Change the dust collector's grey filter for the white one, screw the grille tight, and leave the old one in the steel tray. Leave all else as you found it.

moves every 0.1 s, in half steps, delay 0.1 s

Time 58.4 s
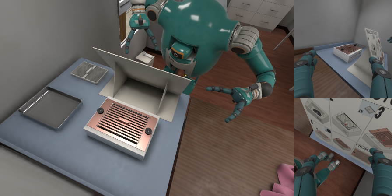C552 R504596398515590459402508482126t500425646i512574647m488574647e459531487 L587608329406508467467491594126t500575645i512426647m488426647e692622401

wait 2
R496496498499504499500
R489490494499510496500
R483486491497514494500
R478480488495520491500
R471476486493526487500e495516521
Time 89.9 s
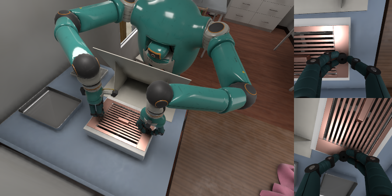C552 R461627328500600501515501401017t500482645i512515646m488518646e428572394 L515629306500600500594500466017t500517645i512483647m488484646e588583320

R501500502500486500500
Rt500507497i500492497m500492497 L500500500500498500500
Rt500509497i500491497m500491497
Rt500507498i500493498m500492498 Lt500489496i500509497m500508497
R501498502500504500500t500503499i500498499m500497499 L499498498500504500500t500496499i500503499m500503499
R501498502500510500500t500499500i500501500m500501500 L499498498500510500500t500501500i500499500m500499500
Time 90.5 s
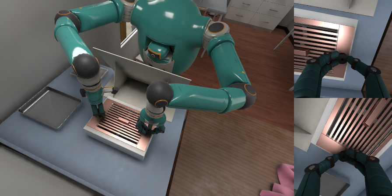C552 R461627328500600500521500402018t500482645i512516646m488518646e428572394 L515629306500600500596500472018t500518645i512483647m488483646e588584320

R503498500500528500500t500498500i500502500m500502500 L500498500500526500500t500502500i500498500m500498500
R503500500500548500500t500497500i500503500m500503500 L500498500500548500500t500503500i500497500m500496500
R500500500500576500500t500496500i500504500m500504500 L502500499500576500500t500504500i500496500m500495500
R500500500501600502500 L499500498500600500500t500505500i500496500m500494500
R500500500501610502500m500502500 L499500498500610500500
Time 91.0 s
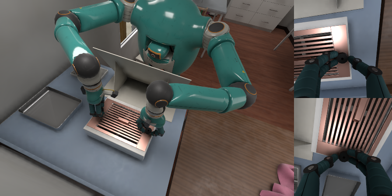C552 R462627328500600500474500403026t500478645i512520646m488522647e428572394 L515628306500600500573500432027t500522646i512478647m488479647e588583320

R502500499500610503500t500499500i500503500 L497500500498612501500m500498500
R502500499500612503500t500499500 L498500501498612501500
R502500499500612503500t500499500e502492499 L498500501499610498500
R500500497498612501500t500499500 L498500501499612498500
R499500498498612501500t500499500i500501500 L498500501500612500500
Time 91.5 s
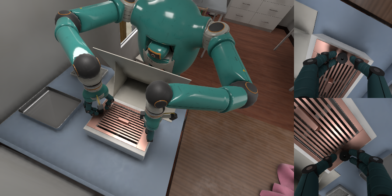C552 R462627328500600501407500464030t500476645i512523646m488524647e428572393 L515628306500600500488500401032t500525646i512476647m488476647e588581320

R500500500501612502500 L498500501500612500500
R500500497501612502500 L498500501498612501500
R500500497498612501500 L498500501498612501500
R500500500498610501500 L500500500500610500500
R497500500501612502500 L501500502500612500500
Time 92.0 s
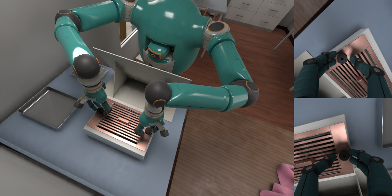C552 R462627328500600500423500563031t500475645i512524646m488524647e428571393 L515628306500600499408500462032t500525646i512476647m488476647e588580320

R499500498501612502500 L501500502500612500500
R500500500500612503500 L501500502500612500500
R498500501500612503500 L500500500500612500500
R497500500500612500500e498492501 L501500502500612500500
R497500500500612500500 L501500502500612500500
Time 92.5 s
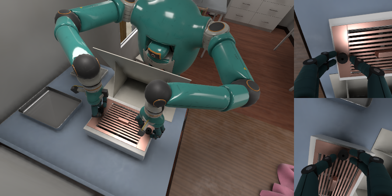C552 R462627328500600500517500599031t500475645i512524646m488524647e428571393 L515628306500600500421500561032t500525646i512476647m488476647e588579320

R498500501500610503500 L501500502498610501500
R498498501500610503500 L502500499498610501500
R498498501501610502500 L502500499500610500500
R500500503501612502500 L503500500500612500500
R501500502501612502500 L503500500500612500500
